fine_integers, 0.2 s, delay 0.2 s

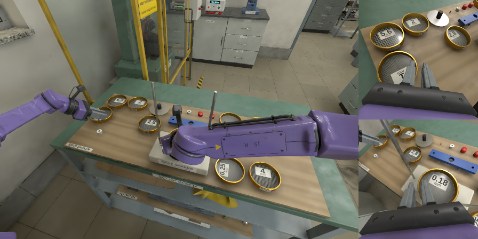R 483 111 990, 58 40 -71, 56 -83 0, 20. L 634 472 914, 50 -50 -71, -70 -71 0, 20. Base. Camera 132 15 1434, 71 12 -69, 17 -99 0
48299,11053,99021,-25904,-7995,-10715,1977,63433,47165,91369,24563,-10105,10197,1986,0,0,0

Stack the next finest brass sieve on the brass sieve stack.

45377,1733,98912,-24393,-10492,-10105,1977,63399,47126,91418,24569,-10110,10201,1986,-2,0,4
